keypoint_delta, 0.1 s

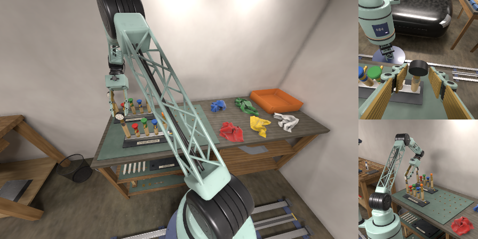R -386 483 613, 11 71 -70, -99 0 -16, 61. Base. Head -45 41. Camera 766, 0 66 75, 100 0 0

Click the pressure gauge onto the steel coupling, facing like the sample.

R500498502500500500500500500 B500500500
